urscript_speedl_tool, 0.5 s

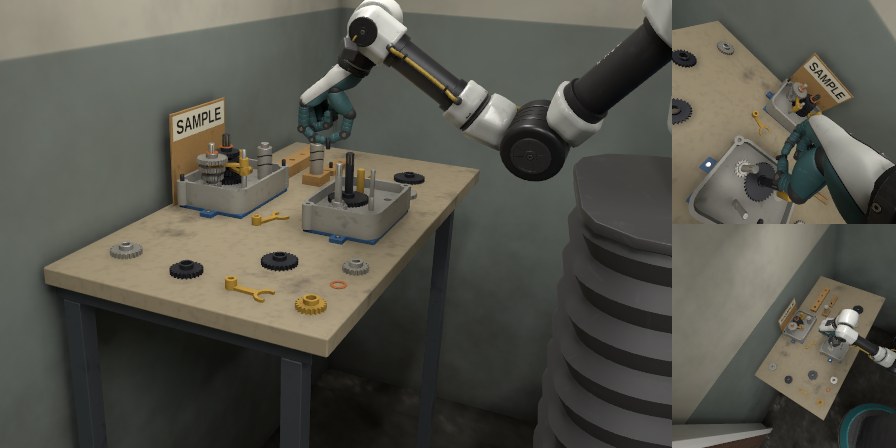R -2 323 1208, 16 99 -1, -93 15 33, 0, tips 18 35 106, 19 55 108, 7 44 68, -10 42 60, -21 40 55. Base. Camera 1261, 1 36 93, 100 -4 0

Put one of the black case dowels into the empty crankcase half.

speedl(in_tool([0.093, 0.047, 0.128, 0.07, 0.10, 0.07]), a=5)
rq_move(255)
set_thumb([0.000, 0.000, 0.000])
set_index([0.000, 0.000, 0.000])
set_middle([0.000, 0.000, 0.000])
set_ring([0.000, 0.000, 0.000])
set_little([0.000, 0.000, 0.000])
set_base([0.000, 0.000, 0.000])
